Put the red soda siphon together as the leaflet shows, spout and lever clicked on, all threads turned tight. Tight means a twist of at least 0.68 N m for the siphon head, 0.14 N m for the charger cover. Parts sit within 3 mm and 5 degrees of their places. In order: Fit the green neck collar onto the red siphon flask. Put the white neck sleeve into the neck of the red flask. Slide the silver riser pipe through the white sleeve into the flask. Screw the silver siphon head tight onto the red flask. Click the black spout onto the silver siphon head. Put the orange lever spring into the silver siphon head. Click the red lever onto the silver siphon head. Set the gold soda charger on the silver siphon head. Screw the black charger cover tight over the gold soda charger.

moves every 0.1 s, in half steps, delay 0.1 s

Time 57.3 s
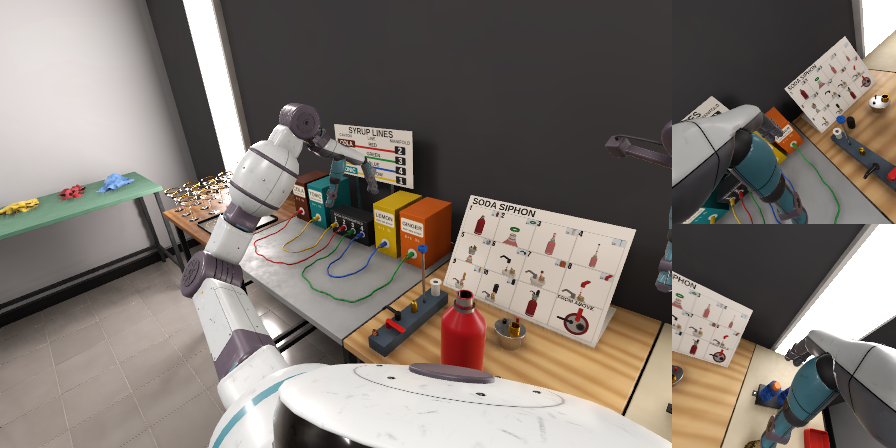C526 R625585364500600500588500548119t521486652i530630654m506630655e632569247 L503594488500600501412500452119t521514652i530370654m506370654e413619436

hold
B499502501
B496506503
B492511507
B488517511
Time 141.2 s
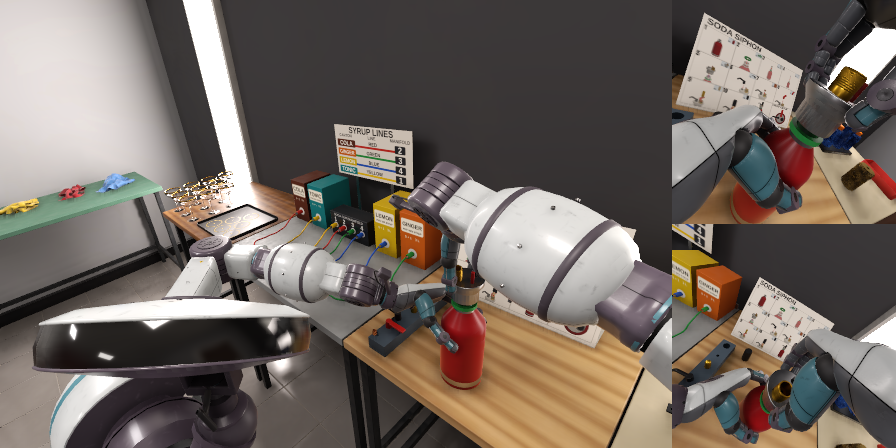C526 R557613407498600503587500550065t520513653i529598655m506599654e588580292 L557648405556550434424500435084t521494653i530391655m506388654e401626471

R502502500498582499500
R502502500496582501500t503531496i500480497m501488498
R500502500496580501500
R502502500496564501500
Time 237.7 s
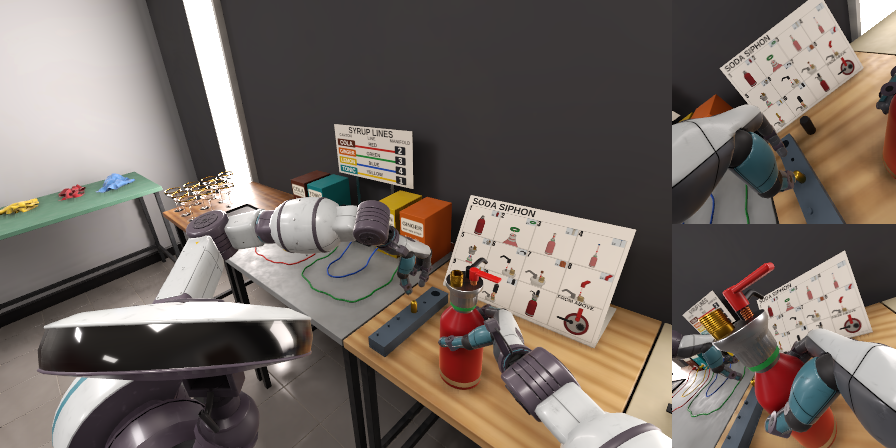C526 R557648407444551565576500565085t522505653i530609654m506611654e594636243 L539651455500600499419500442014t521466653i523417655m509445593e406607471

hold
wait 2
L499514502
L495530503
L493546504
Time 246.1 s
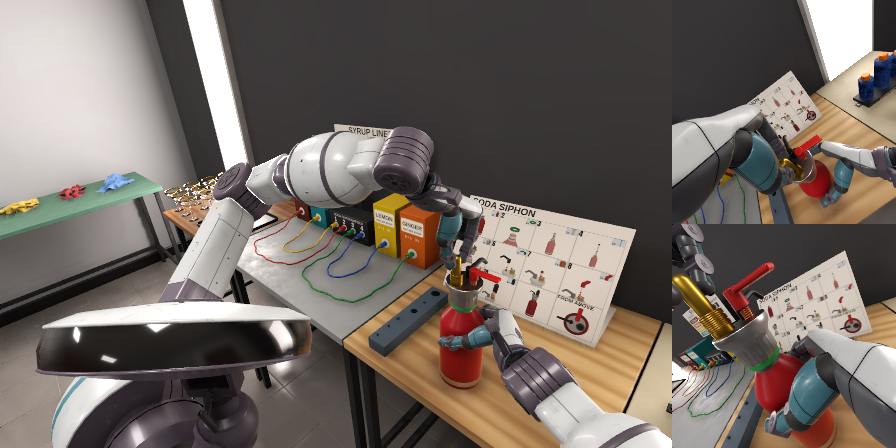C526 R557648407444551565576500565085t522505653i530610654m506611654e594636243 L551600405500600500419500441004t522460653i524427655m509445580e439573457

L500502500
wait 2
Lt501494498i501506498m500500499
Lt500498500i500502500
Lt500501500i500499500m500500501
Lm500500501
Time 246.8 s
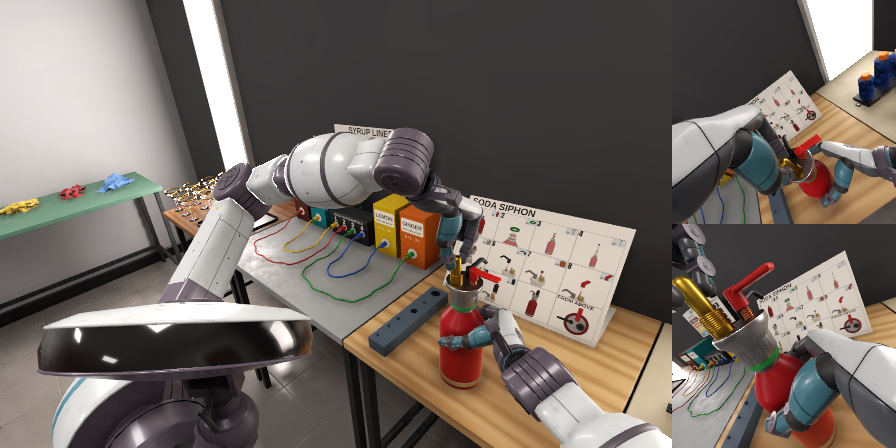C526 R557648407444551565576500565085t522505653i530610654m506611654e594636243 L551600405500600500419500441005t521461653i524426655m509445579e438573457

Lt500501500i500499500
Lt500501500i500499500
Lt500503500i499497500
Lt500506500i499492499m500500502
Lm500499505
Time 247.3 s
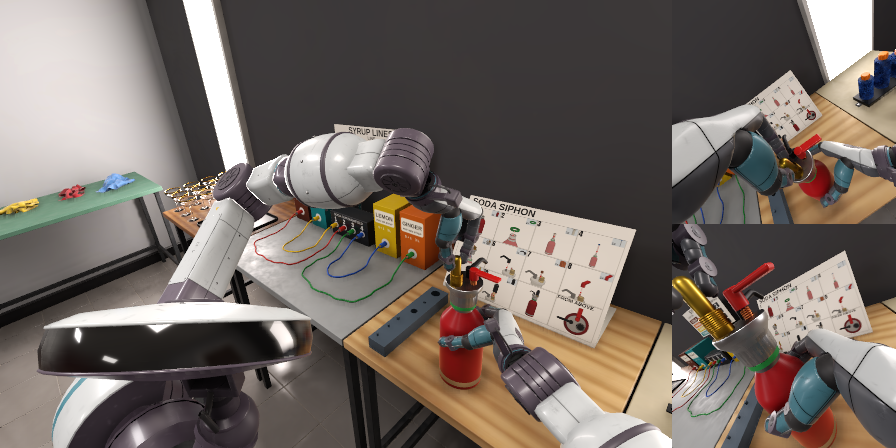C526 R557648407444551565576500565085t522505653i530610654m506611654e594636243 L551601405500600500419500441009t521464653i523424655m509445580e439573457

Rt500531498 Lt500503500m500501508
Lt500499500i500499500m500500506
Lt500499500m500503506
Lm500501505
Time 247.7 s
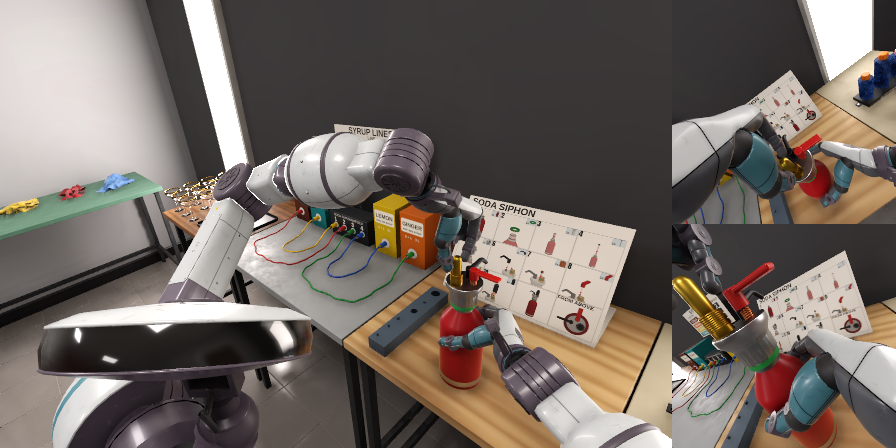C526 R557648407444551565576500565085t522505653i530610654m506611654e594636243 L551601405500600500419500441015t521467653i523417654m509445588e438573457

hold
hold
L500482500m499499501
L500462500
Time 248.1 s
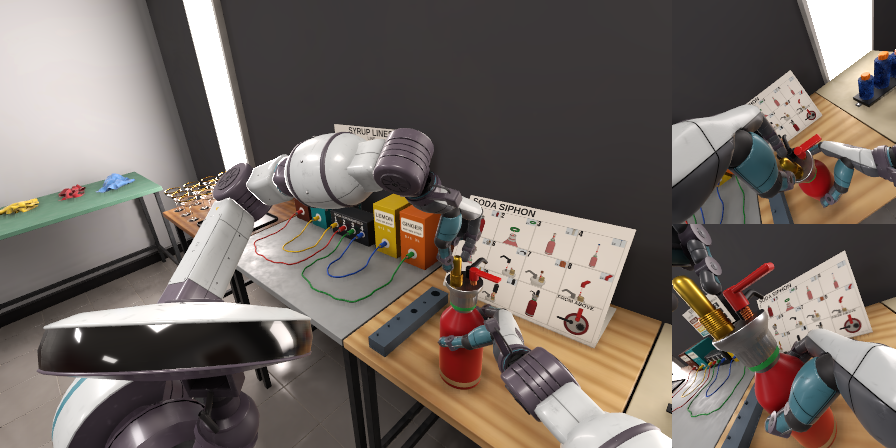C526 R557648407444551565576500565085t522505653i530609654m506611654e594636243 L551601405500600500419500441014t521467653i523418655m509446592e439573457

L500442500
L500440500e503474487
L500452500e501474487
L500470500
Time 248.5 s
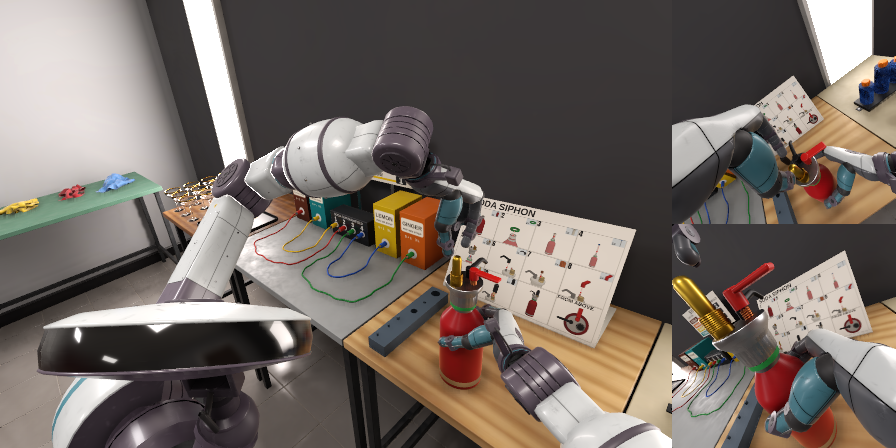C526 R557648407444551565576500565085t522505653i530610654m506611654e594636243 L551590406500600500419500442015t521467653i523418655m508446592e439568454

L500488500
hold
hold
Lt500501500i500497501m500500501
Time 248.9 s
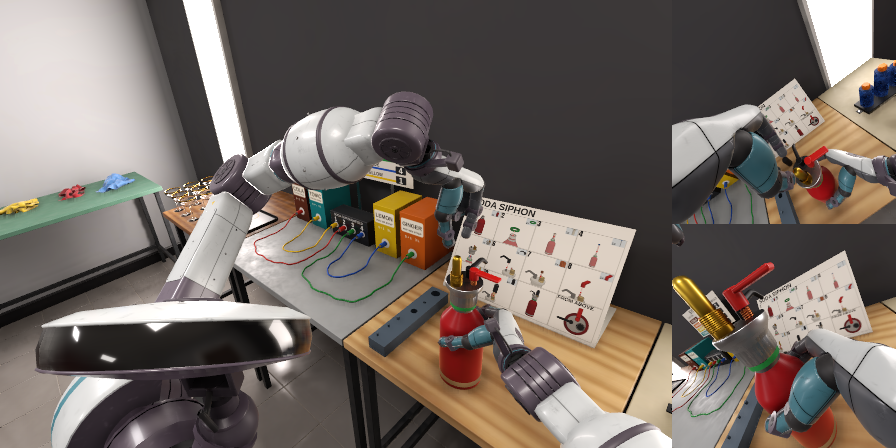C526 R557648407444551565576500565085t522505653i530609654m506611654e594636243 L551587406500600500419500441015t521467653i523418655m508446593e439567454

Lt500511502i500487502m500501512
Lt500526503i500470502m498485539
Lt500539500i504465500m497449557
Lt501532498i505468497m497434547
Lt500523496i506481497m500447521
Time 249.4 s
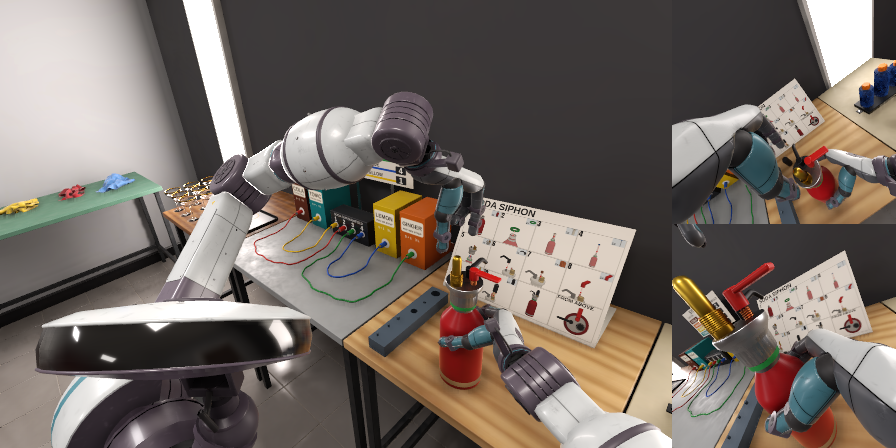C526 R557648407444551565576500565085t522505653i530609654m506611654e594636243 L551587405500600500419500441078t521498656i525384657m505417645e439567454

Lm501473502
Lm501485499
hold
hold
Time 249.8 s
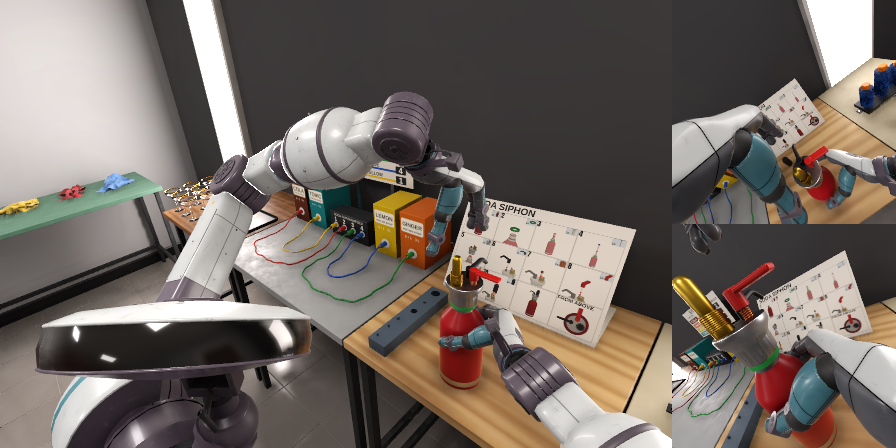C526 R557648407444551565576500565085t522505653i530609654m506611654e594636243 L551587406500600500419500441119t521513652i530372654m506373655e439567454

L508500515498504500500t500494502i500501501m500501500
L514500532500512500500t500490502i500505501m500506500
L522504554500518500500t500488501i500508500m500509500
L527508565500524498500t500488500i500509500m500510500
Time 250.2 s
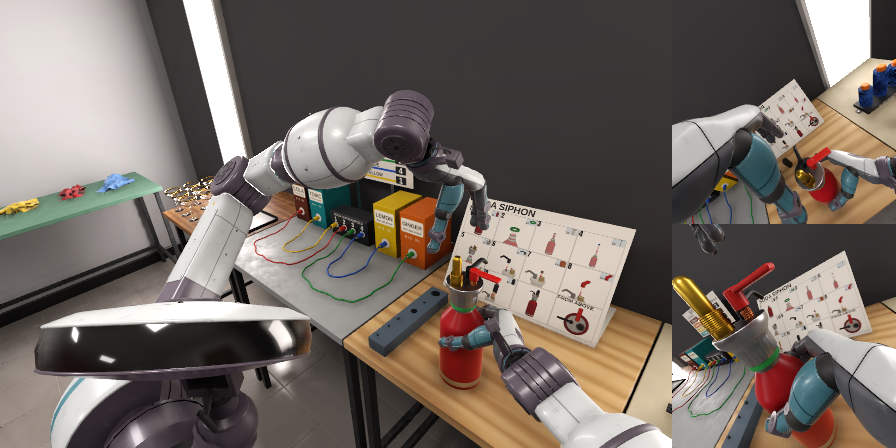C526 R557648407444551565576500565085t522505653i530609654m506611654e594636243 L553587409500600500416500446111t521506654i530376655m506374655e439571456

L529526567500528498500t500490500i500509500m500511500e487546524
L528546563500530498500t500491500i500510500m500511500e485548524
L525564558500530500500t500490500i500511500m500511500
L522570554500530498500t500489500i500511500m500511500
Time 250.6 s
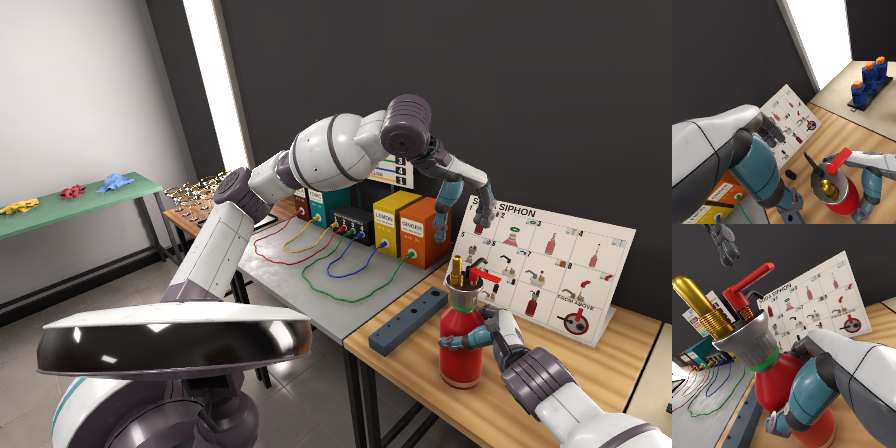C526 R557648407444551565576500565085t521505653i530609654m506611654e594636243 L559593422500600500407500463085t521494654i529389655m506388655e437581461

L520578548500532498500t500490500i500510500m500511500
L520578548500532498500t500491500i500511500m500511500
L520578548500530500500t500491500i500511500m500511500e494560518
L521576550500530500500t500493500i500505500m500505500e491552515
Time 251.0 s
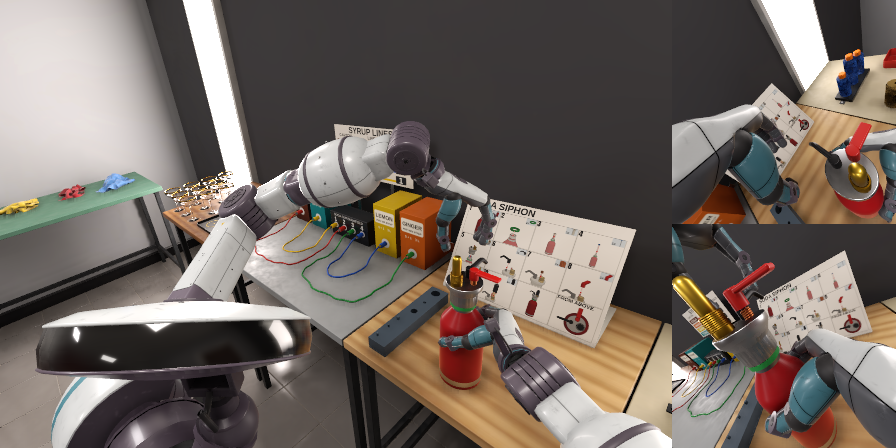C526 R557648407444551565576500565085t521505653i530609654m506611654e594636243 L563609432500600500401500485059t521482654i529402655m506402655e435594465

L521576550500530498500t500498500i500505500m500505500
L520578548500530498500t500498500
L520578548500530500500m500502500
L520576548500532500500t500499500
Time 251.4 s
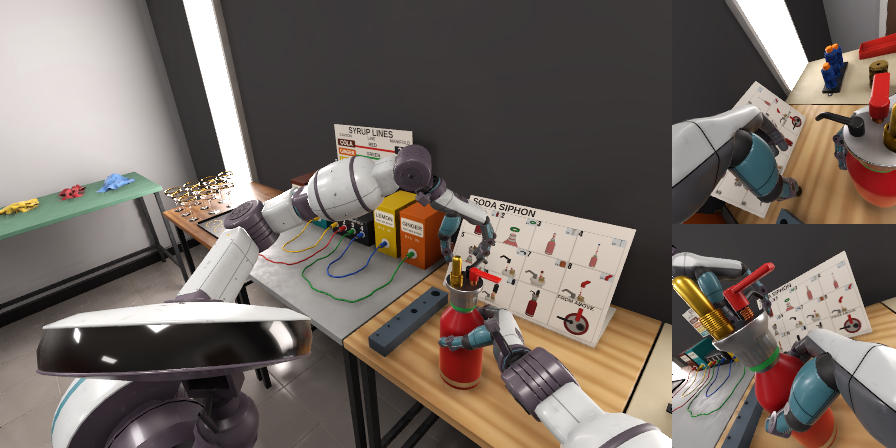C526 R557648407444551565576500565085t521505653i530609654m506611654e594636243 L568624442500600500400500507048t521477654i529409655m506408655e436605467

L520576548500532498500t500499500e513548503
L523578550500530498500
L520576548500530500500
L519576545500528500500
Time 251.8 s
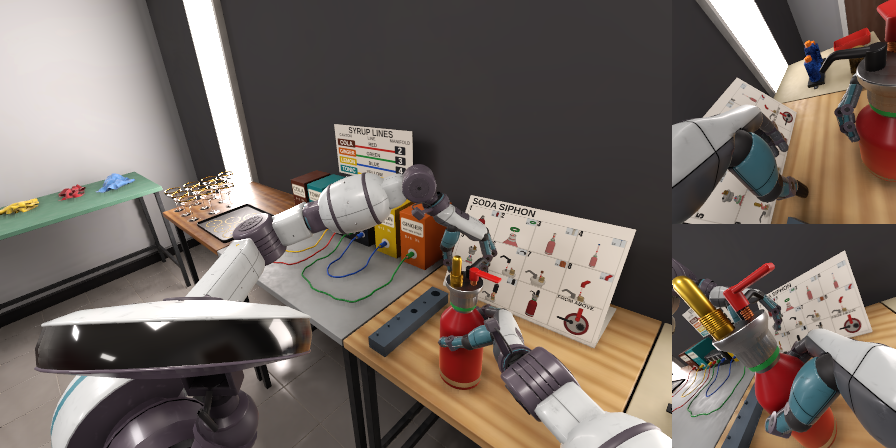C526 R557648407444551565576500565085t521505653i530610654m506611654e594636243 L572639452500600500404500529047t521476654i529409655m506408655e440616467

L514566532500520500500
L508556516500510500500
L502538508500504500500
L501522504e494504501
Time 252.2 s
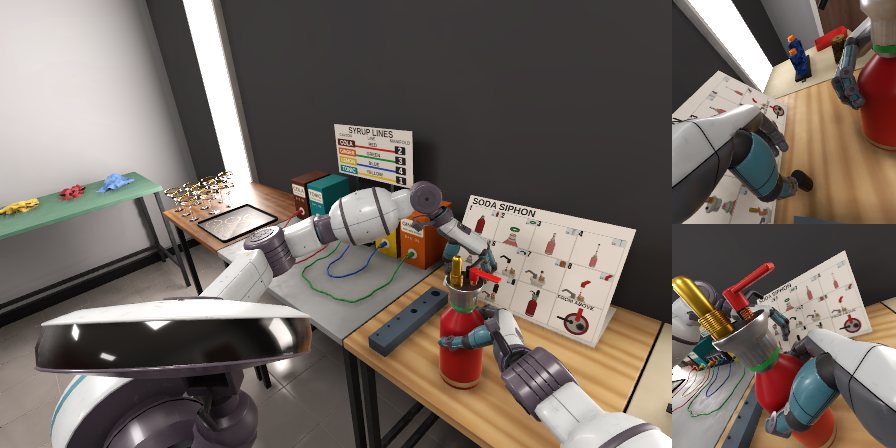C526 R557648407444551565576500565085t521505653i530609654m506611654e594636243 L575652458500600499409500541047t521476654i529409655m506408655e443623467

Le494496501
hold
L500498500
hold
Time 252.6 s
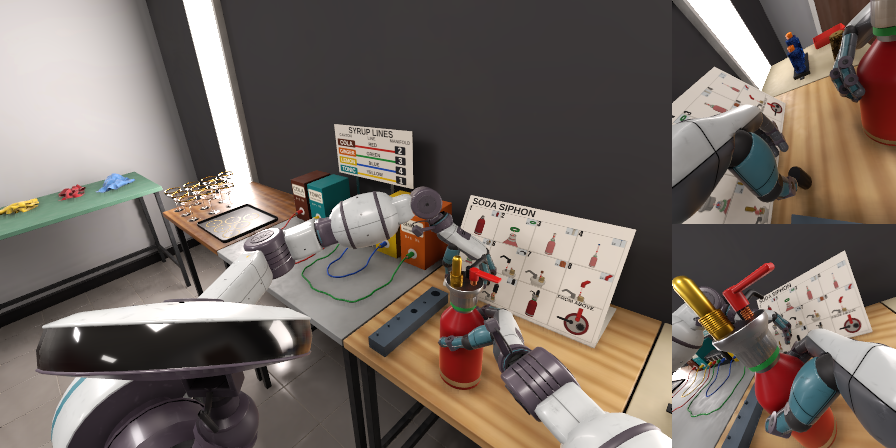C526 R557648407444551565576500565085t521505653i530609654m506611654e594636243 L575654458500600499409500541047t521476654i529409655m506408655e443622467

hold
L498522500502500500500
L496542499
Rt502531498 L496558501
L498554500
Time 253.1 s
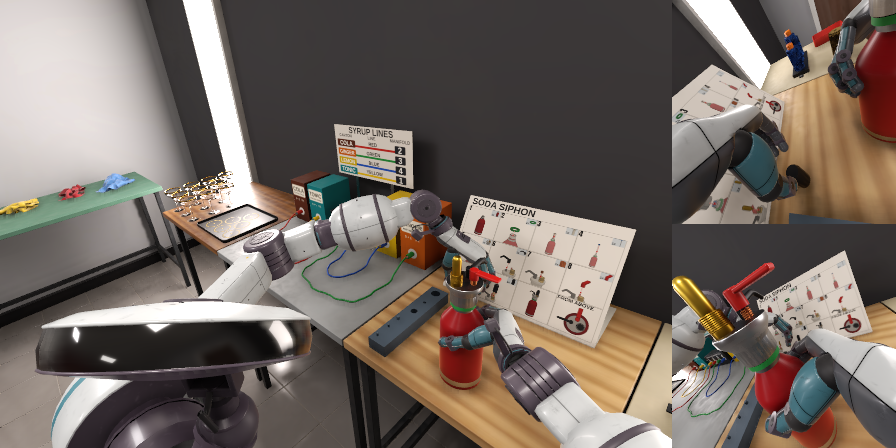C526 R557648407444551565576500565085t521505653i530609654m506611654e594636243 L574660458500600500409500541047t521476654i529409655m506408655e441626467

L500544500
L500532498
L500516500
hold
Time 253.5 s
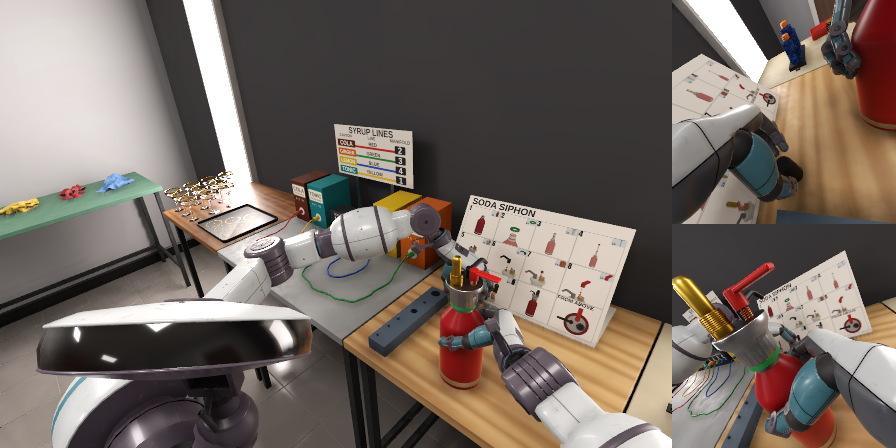C526 R557648407444551565576500565085t522505653i530609654m506611654e594636243 L574668458500600500409500541047t521476654i529409655m506408655e441630467

hold
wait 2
Lt500496500i500504500m500504500
Lt500494500i500505500m500505500
L500498500i500506500m500505500
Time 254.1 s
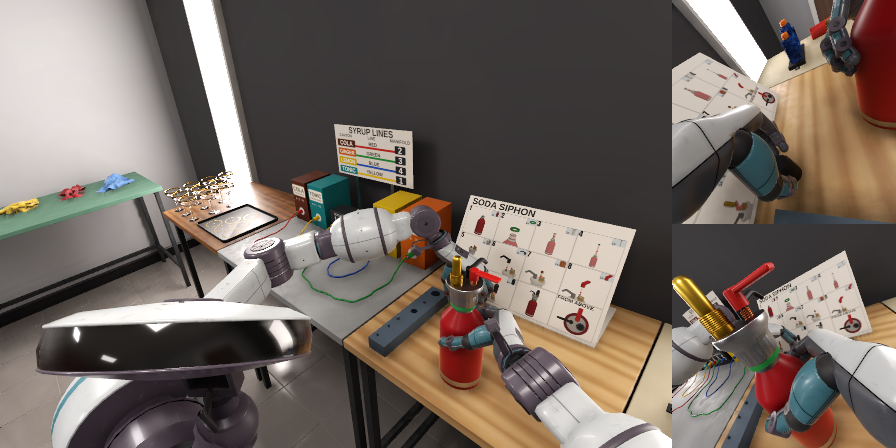C526 R557648407444551565576500565085t522505653i530609654m506611654e594636243 L574668458500600500409500541041t521473654i529412655m506411655e441630467

Lt500495500i500506500m500505500
Lt500495500i500506500m500505500
Lt500495500i500506500m500505500
Lt500495500i500506500m500505500
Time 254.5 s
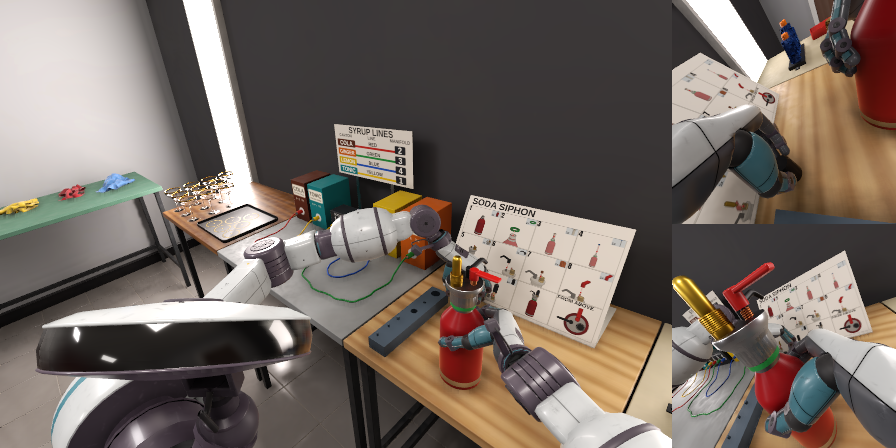C526 R557648407444551565576500565085t522505653i530609654m506611654e594636243 L574668458500600500409500541028t522467654i529419655m506417655e441630467

Lt500499500i500501500m499505500
Lt500498499i500502499m500501499
Lt501490497i500506498m500502499
Lt501482495i500511497m500504498
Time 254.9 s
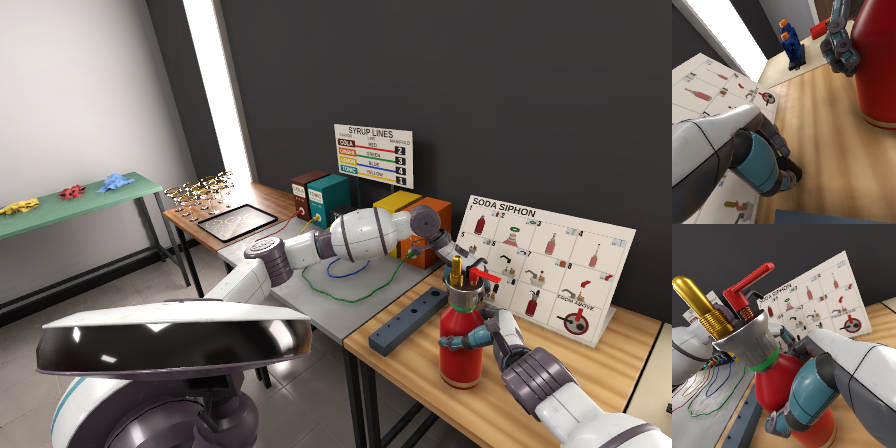C526 R557648407444551565576500565085t522505653i530609654m506611654e594636243 L574668458500600500409500541026t522466653i529421655m506419654e441630467

hold
Lm500505498
Li500510497
Lm501506498
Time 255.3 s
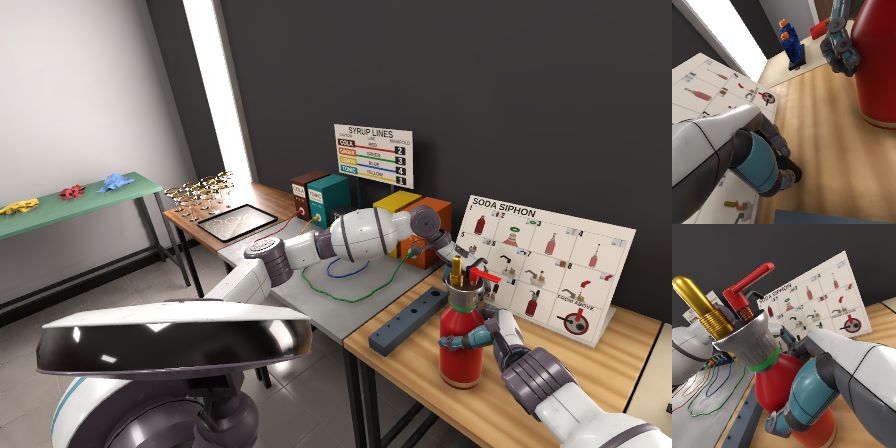C526 R557648407444551565576500565085t522505653i530609654m506611654e594636243 L574668458500600500409500541023t521464653i530422655m505419654e441630467

Lt501484496i500511497
hold
Lt502483496
hold
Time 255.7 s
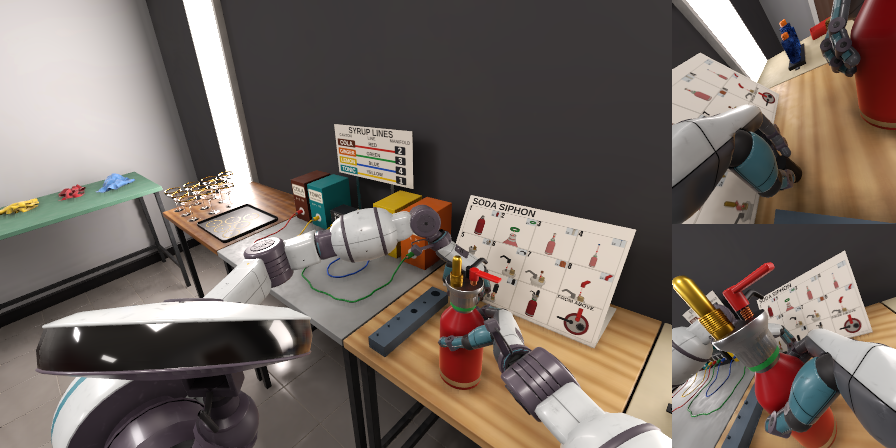C526 R557648407444551565576500565085t522505653i530609654m506611654e594636243 L574668458500600500409500541023t521464653i531423655m506419654e441630467

Lt502482495
Li499511496
Lt502482495i499512496m500507497
Lt502481495
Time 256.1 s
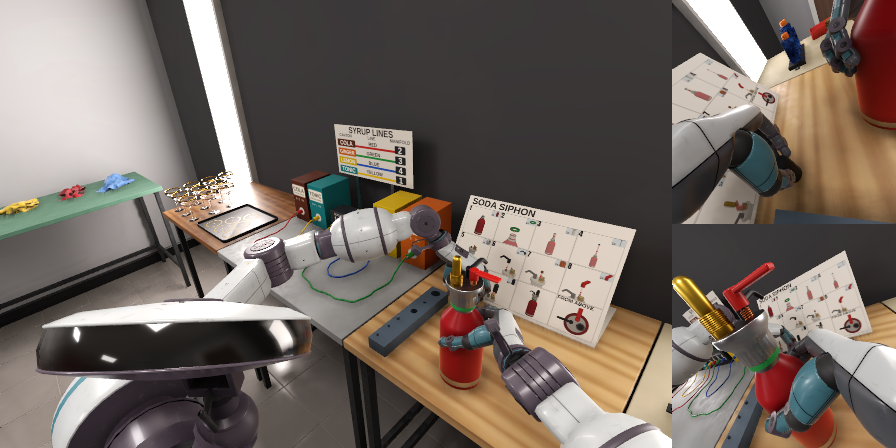C526 R557648407444551565576500565085t522505653i530609654m506611654e594636243 L574668458500600500409500541023t521464653i530423654m506419654e441630467

hold
Lt502480494i499512496
hold
Li499513496
L500498500
L500480500e498484500
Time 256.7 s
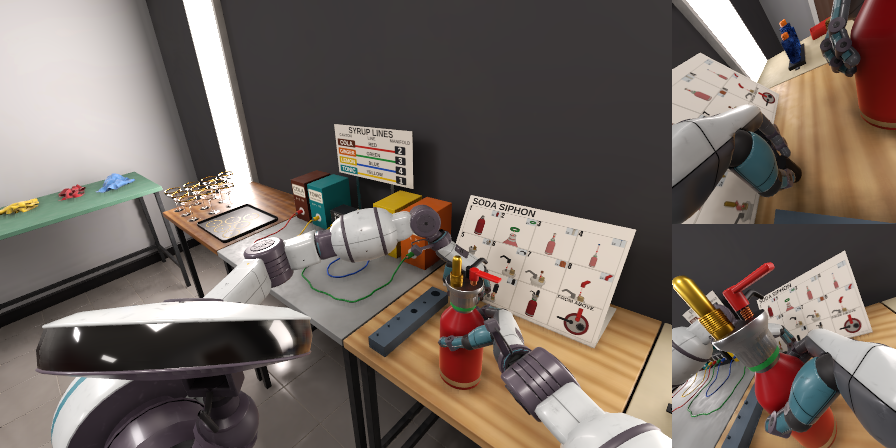C526 R557648407444551565576500565085t522505653i530609654m506611654e594636243 L574668458500600500409500541022t522464653i530423654m506420654e441630467

L500456498e504470501
L499438496502498500500
L496432491500494500500
L494426483500482500500
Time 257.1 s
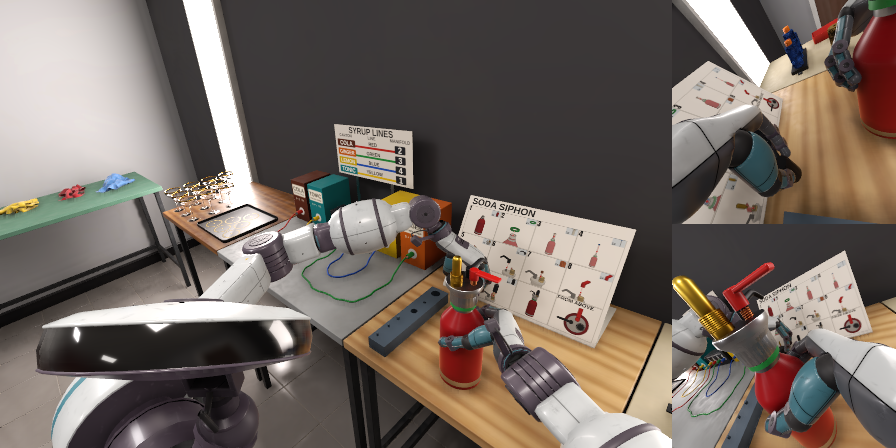C526 R557648407444551565576500565085t522505653i530609654m506611654e594636243 L574657457500600500408500539022t522464653i530423654m506420654e441624468

L490418476500470500500
L487414466500464502500e476440502
L485410465500462500500e482434500
L486410462500462500500e485434498
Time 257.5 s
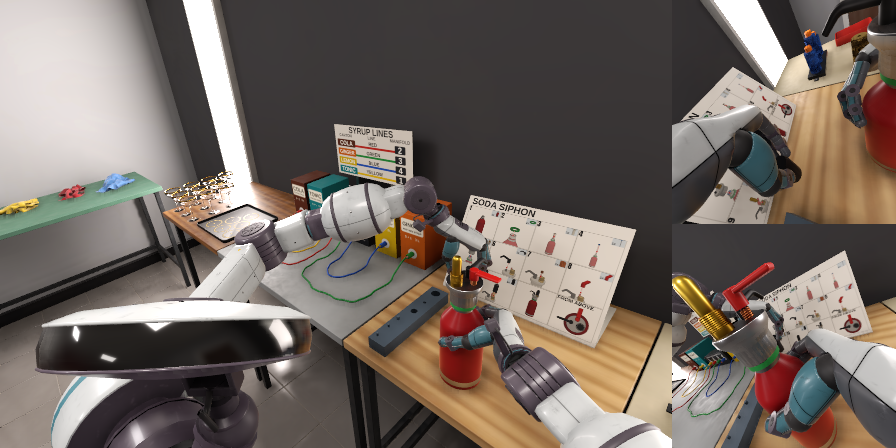C526 R557648407444551565576500565085t522505653i530609654m506611654e594636243 L571640451500600500401500517022t522464653i530423654m506420654e437612468

L487412464500462500500
L487410464500462500500
L487410464500462500500
L486412462500462500500e502430485
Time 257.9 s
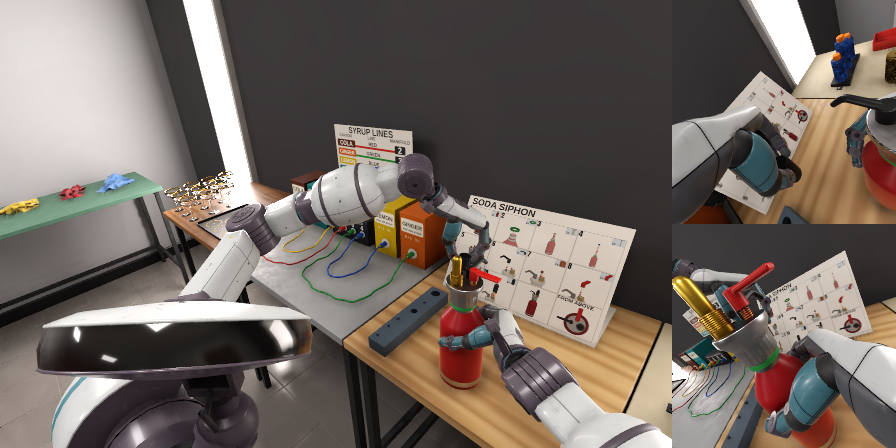C526 R557648407444551565576500565085t522505653i530609654m506611654e594636243 L568622444500600500401500490022t522464653i530423654m506420654e435601467

L486410462500462500500e508428482
L486410462500460502500e511430479
L486412462500460502500e516430475
L485416458500462502500
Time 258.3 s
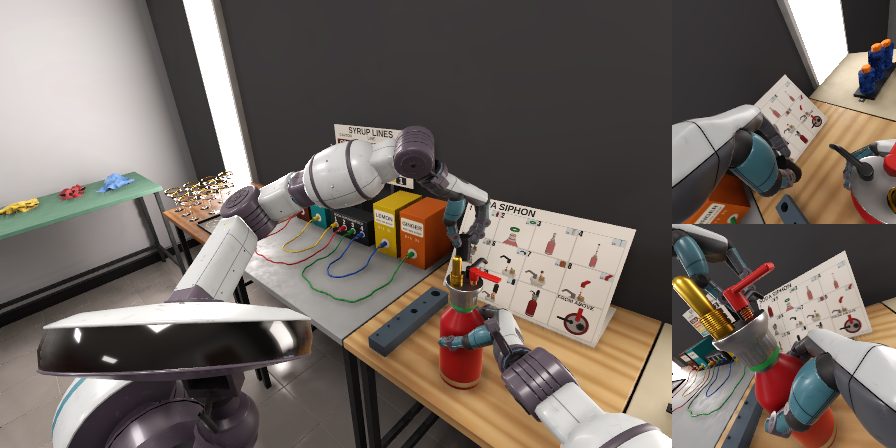C526 R557648407444551565576500565085t522505653i530609654m506611654e594636243 L565604437500600500407500462022t522464653i530423654m506420654e437587463

L482420453502462501500
L479428448502462500500
L477436440500462502500
L475444434500462502500e521434462
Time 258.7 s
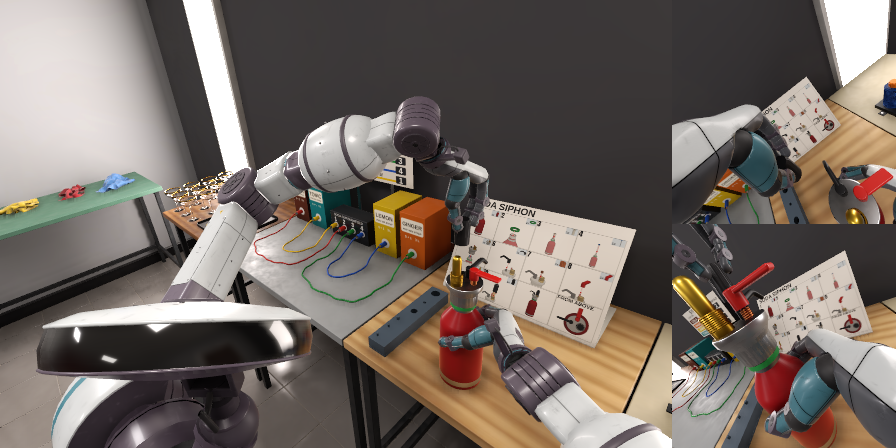C526 R557648407444551565576500565085t522505653i530609654m506611654e594636243 L561589426501600500421501439022t522464653i530423654m506420654e441574457

L473452426500462502500e523434459
L469458419500462502500e522436457
L469462419500462502500e528438454
L472478429500466502500e527450458
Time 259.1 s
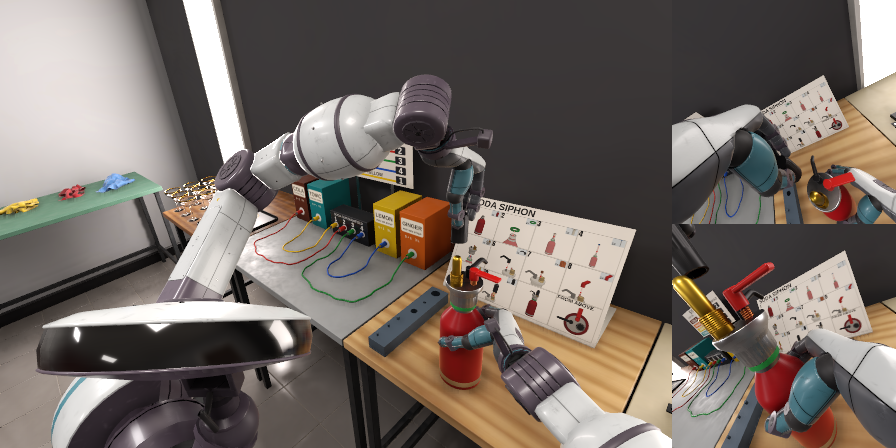C526 R557648407444551565576500565085t522505653i530609654m506611654e594636243 L554580411501600500441501420022t522464653i530423654m506420654e445561448

L480494443500474502500
L488512470499486502500
L495520489
L498518500
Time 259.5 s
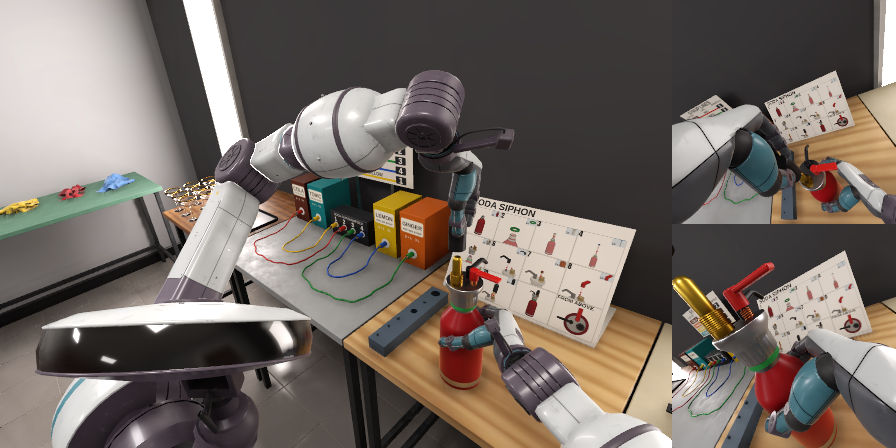C526 R557648407444551565576500565085t522505653i530609654m506611654e594636243 L551581403501600501451501413022t522464653i530423654m506420654e448558445

hold
L502500500500500502500
hold
hold
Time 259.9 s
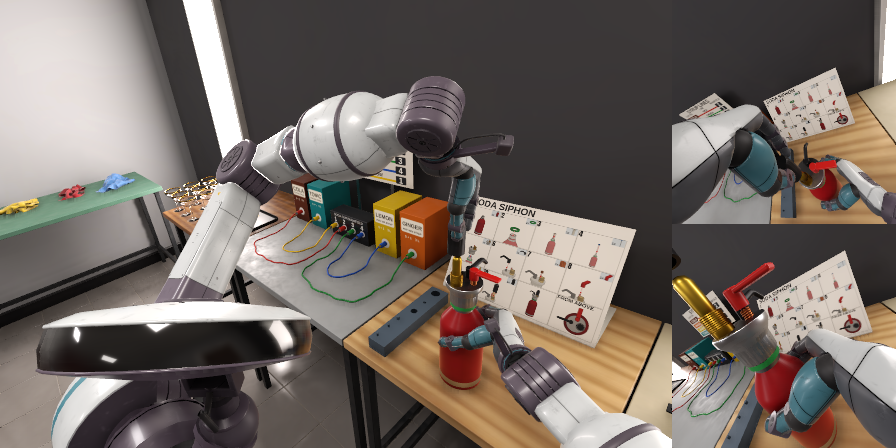C526 R557648407444551565576500565085t522505653i530609654m506611654e594636243 L551582403500600501451500413022t522464653i530423654m506420654e448558445

hold
L501506504501500496500
L501514504504500493500
L501524504
L500530502
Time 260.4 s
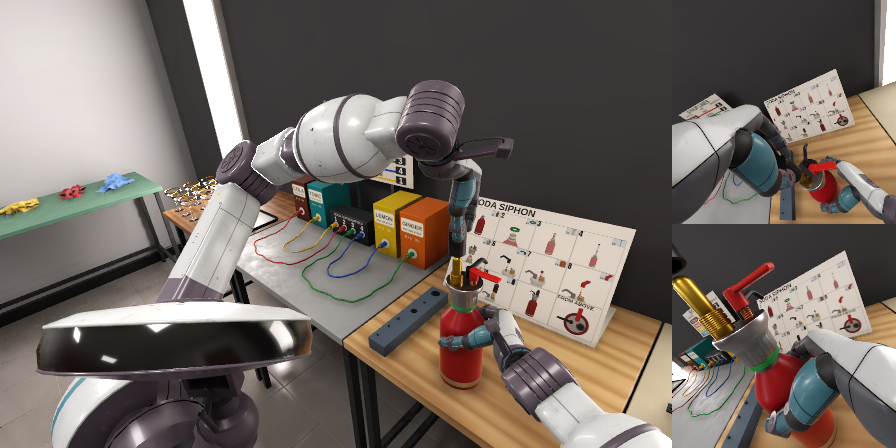C526 R557648407444551565576500565085t522505653i530609654m506611654e594636243 L552583404503600502451504413022t522464653i530423654m506420654e447559446

L502534501
L502532501e498508507
L500528500
L498522499
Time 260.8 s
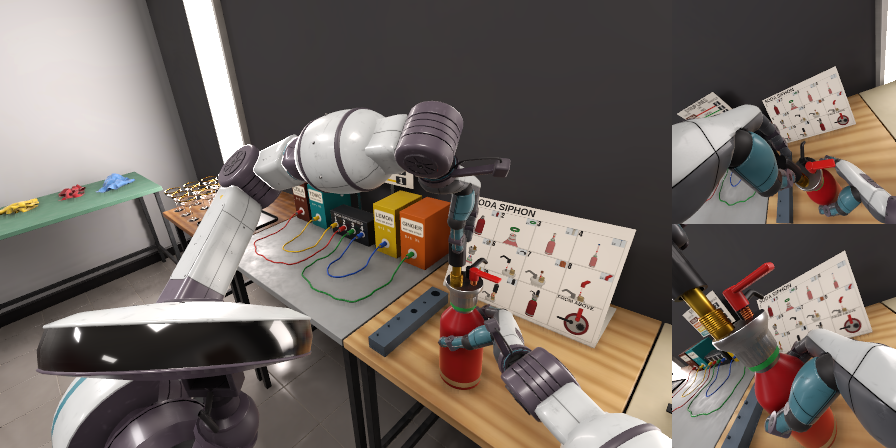C526 R557648407444551565576500565085t522505653i530609654m506611654e594636243 L552590404503600503451504413022t522464653i530423654m506420654e447561448

hold
hold
L500500500
hold
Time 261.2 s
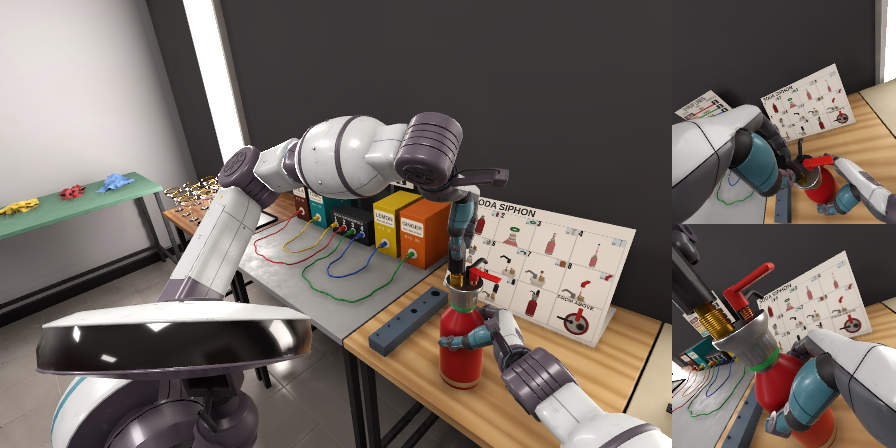C526 R557648407444551565576500565085t522505653i530609654m506611654e594636243 L552592404503600503451504413022t522464653i530423654m506420654e447562448

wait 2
L502502501499500502500
L504500501497500503500
L505500503495500505500
L502502501
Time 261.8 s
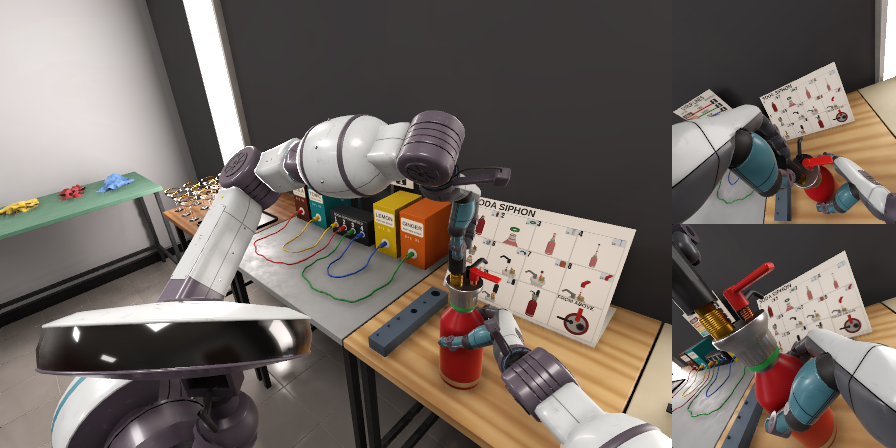C526 R557648407444551565576500565085t522505653i530609654m506611654e594636243 L552592404501600501451501413022t522464653i530423654m506420654e448563448

L500508502
L500510500
L500512500
L500512500
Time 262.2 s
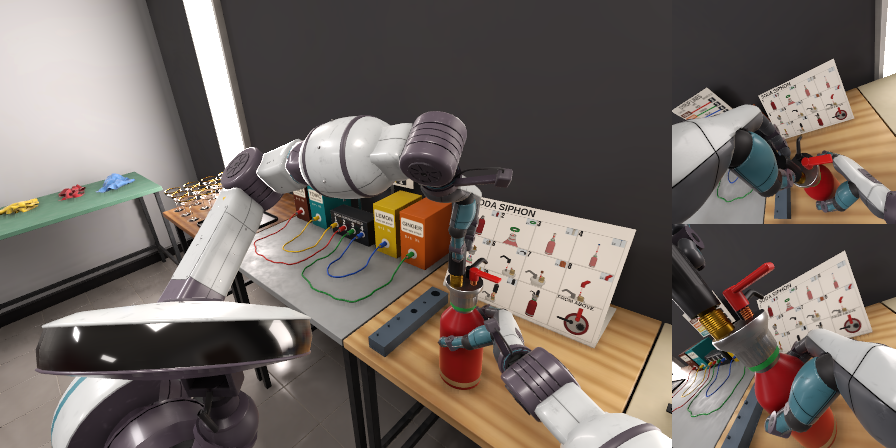C526 R557648407444551565576500565085t522505653i530609654m506611654e594636243 L552594404500600500451500413022t522464653i530423654m506420654e449564448

L500512500
L500508500
L500506500
L500506500
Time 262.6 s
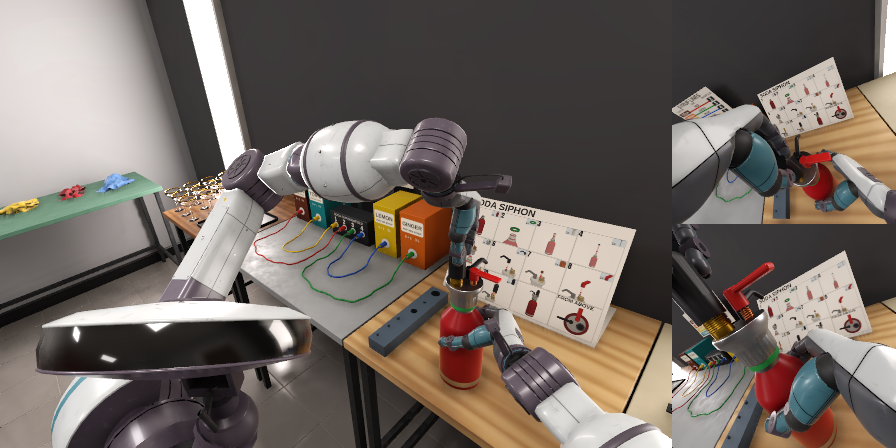C526 R557648407444551565576500565085t522505653i530609654m506611654e594636243 L552596404500600500451500413022t522464653i530423654m506420654e449564449

L500506500
hold
L500500502
hold
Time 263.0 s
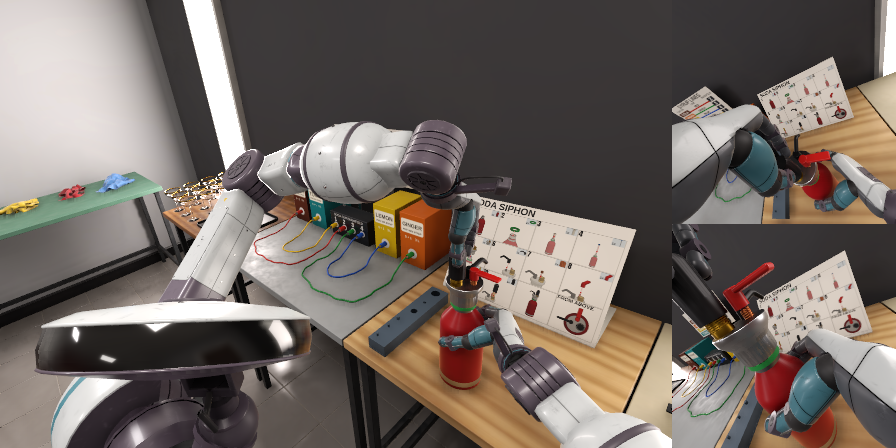C526 R557648407444551565576500565085t522505653i530610654m506611654e594636243 L552596404500600500451500413022t522464653i530423654m506420654e449565449

hold
L500500500
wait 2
L500500500500516500500
L500502500498546500500
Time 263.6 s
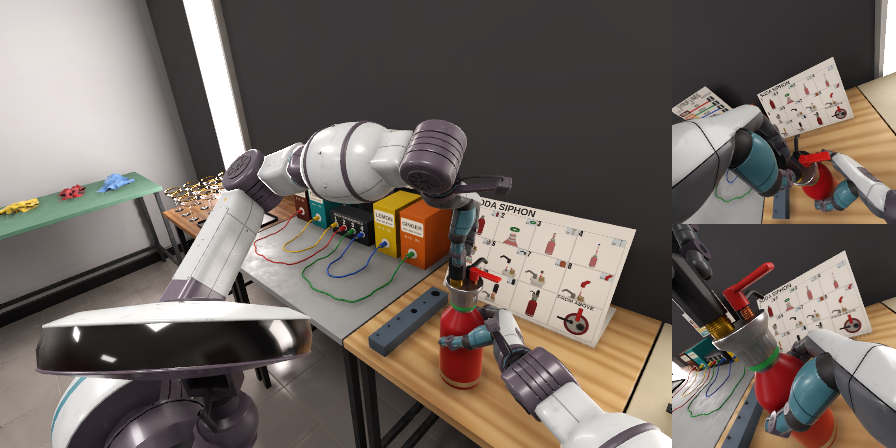C526 R557648407444551565576500565085t522505653i530609654m506611654e594636243 L552596404500600501448501415022t522464653i530423654m506420654e448565449

Rt500531498 L498502500498570500500
L496504501498580499500
L498504500500580498500
L498502500498580499500
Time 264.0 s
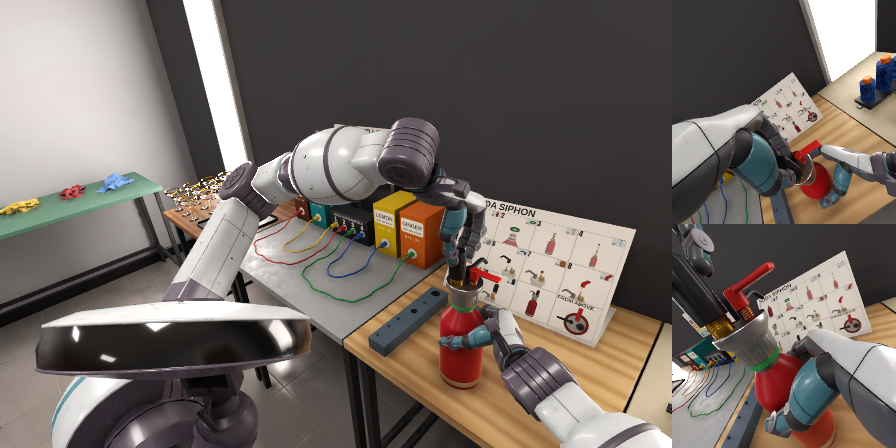C526 R557648407444551566576500565085t522505653i530610654m506611654e594636243 L552596404500600501413500451022t522464653i530423654m506420654e441576458

L498502500498580500500t500480494m501507498
L499502502498580499500
L499504502498580499500
L499504502498580499500
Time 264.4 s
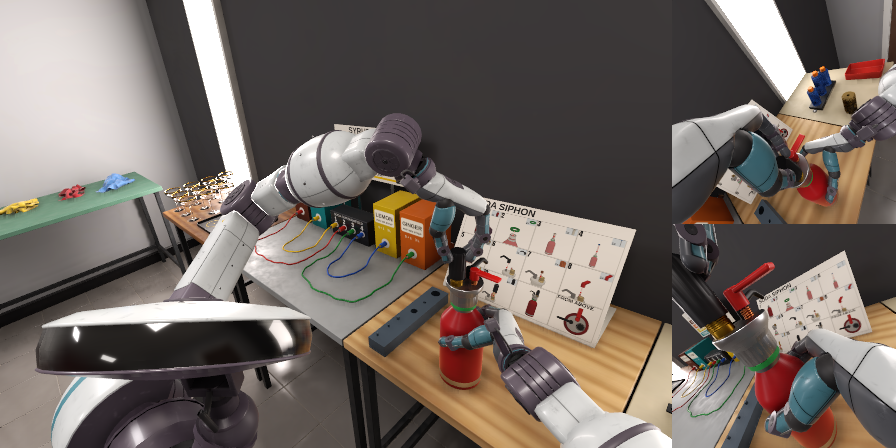C526 R557648407444551566576500565085t522505653i530610654m506611654e594636243 L551596404500600501400500505022t522464653i530423654m506420654e438589463

L499502502498582500500
L501502504498582500500
L501504504498580500500
L500504502498580500500
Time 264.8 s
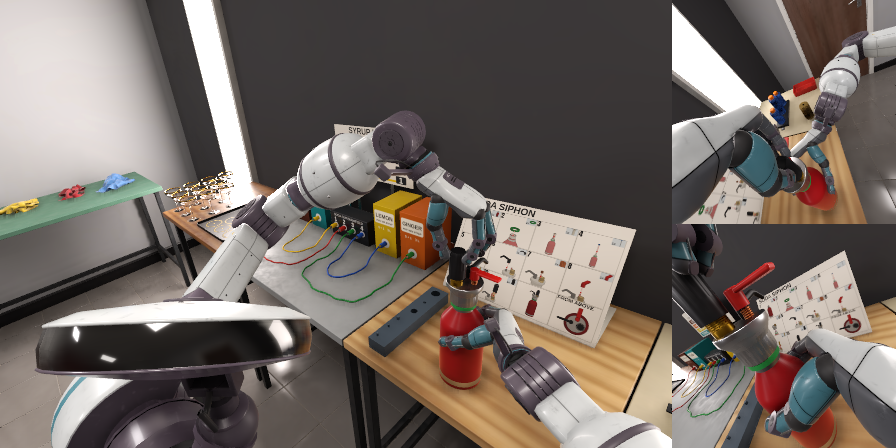C526 R557648407444551566576500565085t522505653i530610654m506611654e594636243 L551596404501600501418500557022t522464653i530423654m506420654e445600464

L500504502499580502500
L500504502499580502500
L503504503500580502500
L503502503500582502500
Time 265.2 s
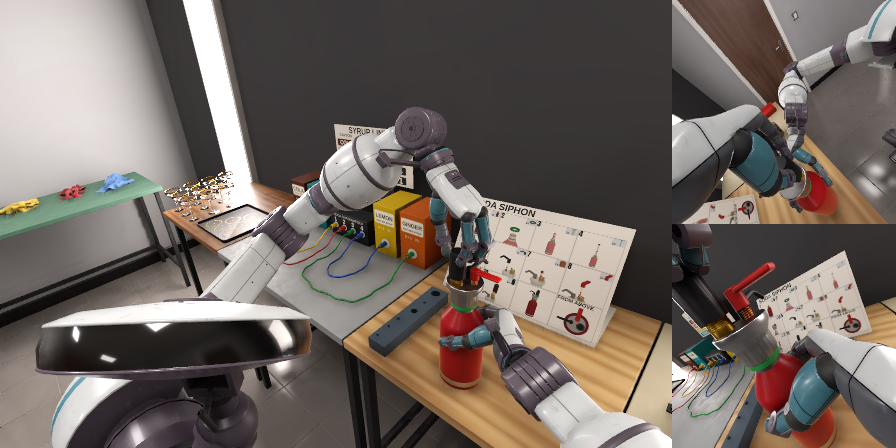C526 R557648407444551565576500565085t522505653i530610654m506611654e594636243 L550596404501600500461500592022t522464653i530423654m506420654e458607460

L502502501500582502500
L502504501500580502500
L502504501502580501500
L504502501502582501500
